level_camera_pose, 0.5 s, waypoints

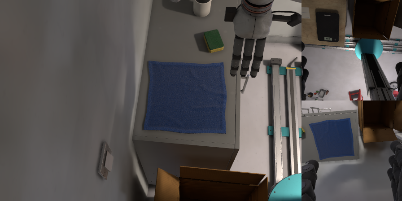R 165 727 482, 0 100 0, -12 0 -99, 107, tips 0 -61 151, 23 64 151, 0 64 151, -23 64 151. L 144 738 -1, 0 100 0, 11 0 99, 126, tips 0 76 145, 23 -74 147, 0 -74 147, -23 -74 147. Camera 2142, -7 90 43, 100 8 0
R541682370500600500488500401107t500500500i500500500m500500500r500500500 L536685250500600500511500599126t500500500i500500500m500500500r500500500

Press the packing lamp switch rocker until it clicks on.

R541682370500600500488500401000t500593485i500451505m500453505r500451505
